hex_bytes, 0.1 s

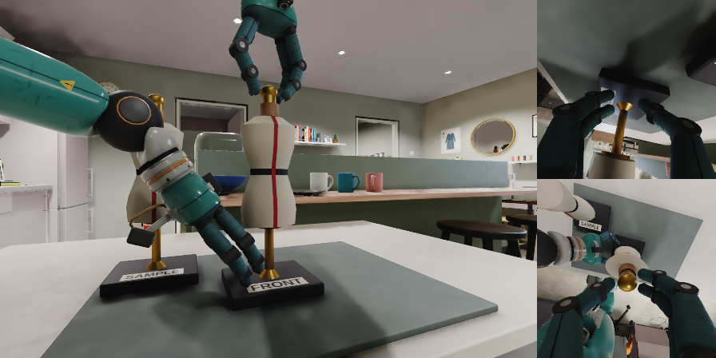R 1 -133 347, -1 100 -1, 81 1 58, 31, tips 0 -25 146, 12 23 147, -12 23 147. L -39 123 330, 54 82 20, -50 13 85, 32, tips 0 25 145, 12 -24 146, -12 -24 147. Base. Head -19 0. Camera 170, 0 0 100, 100 0 0

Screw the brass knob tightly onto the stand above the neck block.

7FC7FE7FC80880054AC0D800800800800800800800800800800800800800800800B48800800800800800800800800800800800800800800
